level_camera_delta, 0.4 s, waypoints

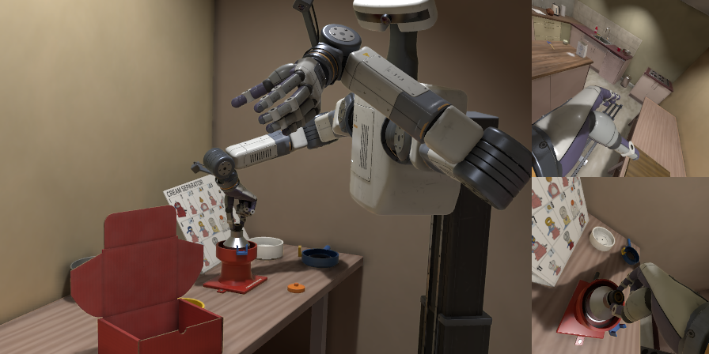R -68 539 2189, 0 100 0, 60 0 80, 15, tips 15 26 124, 15 67 126, 6 44 64, -10 42 57, -21 41 52. L -19 97 1117, -84 46 -29, -33 -1 94, 96, tips 15 12 123, 21 -106 124, 4 -106 125, -13 -107 122, -28 -104 102. Base. Camera 723, 1 18 98, 100 -3 0

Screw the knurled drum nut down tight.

R500500499500461500510t500494500i501508500m500499506r500499504l500498503 L500500500 B500500500
